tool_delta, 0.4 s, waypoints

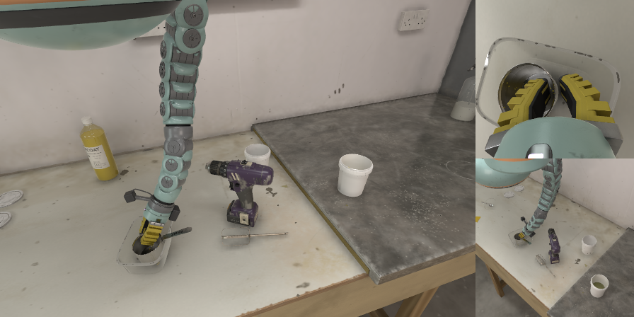R -287 565 500, -49 82 -31, -41 11 91, 15. Camera 575, -3 54 84, 100 5 0

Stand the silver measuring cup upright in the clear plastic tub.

R511496480500500500498
